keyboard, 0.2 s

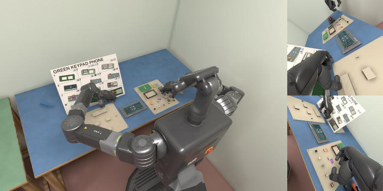R 242 925 843, 0 100 1, -90 0 43, 13, tips 17 28 106, 18 67 108, 6 44 74, -10 40 66, -22 39 60. L -153 982 785, 0 100 0, -79 0 -61, 29, tips 16 -16 107, 16 -78 108, 6 -44 74, -10 -40 66, -22 -39 60. Base. Camera 1015, 6 74 67, 100 -9 0

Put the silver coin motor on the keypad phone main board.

R> a4 r1 s5 q2 x1
